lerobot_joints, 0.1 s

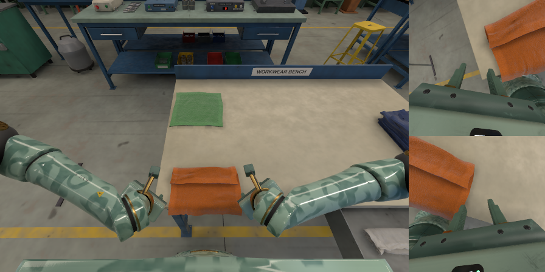R joints 63 40 -111 136 51 -114 108, 318 -155 883, 51 -5 -86, 49 -80 34, 49. L joints 77 35 -127 138 54 -111 120, 312 168 886, 51 8 -85, -47 -80 -36, 49. Torso joints 387. Base. Head 0 52. Camera 125 0 1418, 62 0 -78, 0 -100 0
{"right_j1.pos": 63.5, "right_j2.pos": 40.1, "right_j3.pos": -111.4, "right_j4.pos": 136.2, "right_j5.pos": 51.4, "right_j6.pos": -113.8, "right_j7.pos": 107.7, "right_grip.pos": 44, "left_j1.pos": 77.5, "left_j2.pos": 35.4, "left_j3.pos": -127.3, "left_j4.pos": 137.9, "left_j5.pos": 53.7, "left_j6.pos": -110.9, "left_j7.pos": 119.9, "left_grip.pos": 44, "t1.pos": 387.2, "forward.pos": 0.0, "left.pos": 0.0, "turn_left.pos": 0.0, "pan.pos": -0.1, "tilt.pos": 51.5}

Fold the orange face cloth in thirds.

{"right_j1.pos": 61.8, "right_j2.pos": 40.8, "right_j3.pos": -116.3, "right_j4.pos": 137.8, "right_j5.pos": 41.3, "right_j6.pos": -116.3, "right_j7.pos": 106.4, "right_grip.pos": 44, "left_j1.pos": 72.1, "left_j2.pos": 37.6, "left_j3.pos": -129.0, "left_j4.pos": 139.6, "left_j5.pos": 43.9, "left_j6.pos": -117.3, "left_j7.pos": 117.4, "left_grip.pos": 44, "t1.pos": 386.2, "forward.pos": 0.0, "left.pos": 0.0, "turn_left.pos": 0.0, "pan.pos": -0.1, "tilt.pos": 51.5}
